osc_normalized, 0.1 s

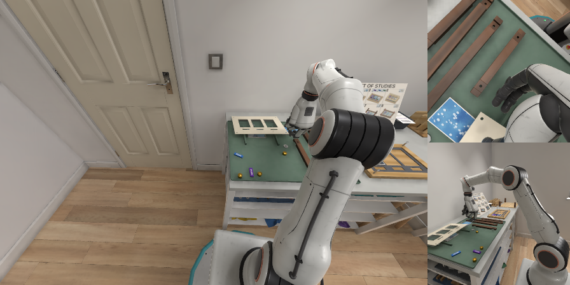R 707 -172 121, 60 9 -79, -78 -13 -61, 60, tips 21 26 176, 34 107 178, 9 107 178, -14 57 93, -31 56 85. Base. Camera 22 169 609, 70 10 -71, 15 -99 0

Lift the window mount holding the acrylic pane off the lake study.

[0.000, 0.000, 0.000, 0.000, 0.000, 0.000, 0.12, 0.000, 0.000, 0.000, 0.000, 0.000, 0.000, 0.000, 0.000, 0.000, 0.000, 0.000, 0.000, 0.000, 0.000, 0.000, -0.011, 0.156, 0.001]
